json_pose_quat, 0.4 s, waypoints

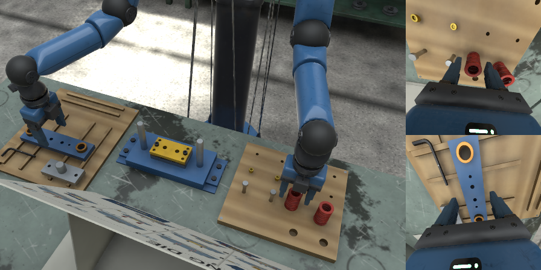R 533 -433 60, -1 0 -100, -99 14 1, 73. L 582 266 53, 0 -1 -100, 13 99 -1, 53. Base. Camera 1111 138 842, -64 -14 -75, -22 98 1
{"right": {"position": [0.533, -0.433, 0.060], "rotation": [0.003, 0.654, -0.756, -0.003], "gripper": 0.073}, "left": {"position": [0.582, 0.266, 0.053], "rotation": [0.002, -0.065, -0.998, 0.003], "gripper": 0.053}, "base": [0.000, 0.000, 0.000]}

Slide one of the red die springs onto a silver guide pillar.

{"right": {"position": [0.533, -0.432, 0.060]}, "left": {"position": [0.582, 0.266, 0.052], "gripper": 0.008}}
